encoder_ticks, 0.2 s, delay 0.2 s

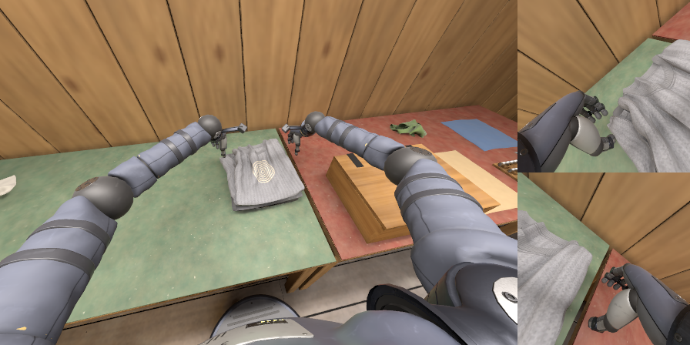R joints 72 39 -79 60 61 -48 29, 726 -313 876, 0 0 -100, 100 -1 0, 70, tips 15 4 125, 21 89 126, 4 89 125, -12 89 122, -28 91 108. L joints 73 8 -75 58 41 -64 49, 718 14 915, 3 0 -100, -100 8 -3, 39, tips 15 -21 124, 21 -74 125, 4 -76 125, -13 -74 121, -27 -76 109. Torso joints 699. Base. Head -12 48. Camera 127 -16 1409, 65 -14 -74, -21 -98 0
2863,2490,1146,2731,2742,1499,2375,70,15,4,125,21,89,126,4,89,125,-12,89,122,-28,91,108,2877,2142,1194,2712,2510,1318,2610,39,15,-21,124,21,-74,125,4,-76,125,-13,-74,121,-27,-76,109,699,0,0,2048,1913,2594

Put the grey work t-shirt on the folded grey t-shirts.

2864,2490,1147,2731,2743,1498,2375,69,15,4,125,21,89,126,4,89,125,-12,89,122,-27,91,109,2869,2165,1195,2734,2553,1427,2474,32,15,-22,124,21,-72,125,4,-73,125,-13,-73,121,-27,-75,109,698,0,0,2048,1912,2594
